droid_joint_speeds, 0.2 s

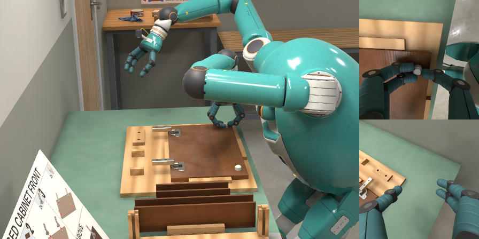R joints 85 125 -55 117 -60 44 -98, 509 -388 984, 59 28 -76, 43 -90 0, 70, tips 0 -44 144, 12 44 145, -12 43 145. L joints 126 10 -76 110 -87 88 -63, 241 -143 834, 0 0 -100, -99 16 0, 8, tips 0 12 130, 12 -16 130, -12 -10 131. Torso joints 355. Base. Camera 756 1678 1585, -18 -92 -36, -98 20 -3

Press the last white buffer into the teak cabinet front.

[0.00, 0.00, 0.00, 0.00, 0.00, 0.00, 0.00, 0.44, 0.000, 0.000, 0.000, 0.000, 0.000, 0.000, 0.000, 0.000, 0.000, 0.00, -0.01, -0.01, -0.02, -0.01, 0.00, -0.01, 0.88, 0.000, 0.030, 0.022, 0.000, -0.020, 0.025, 0.000, -0.031, 0.028, 0.000, 0.000, 0.000, 0.00]
